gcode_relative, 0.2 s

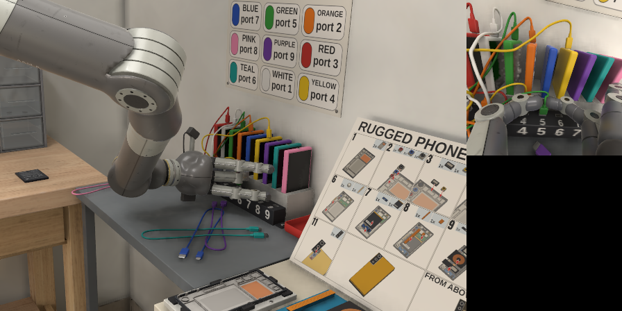R 746 -166 72, 90 -41 -14, -39 -91 11, 3, tips 0 -15 158, 30 119 162, 0 11 160, -30 122 159. Base. Camera -263 -810 473, 80 53 -29, 56 -83 4

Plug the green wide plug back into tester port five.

G91 G1 X2.7 Y-1.3 Z-0.7 A0.0 B0.0 C0.5 S1.4
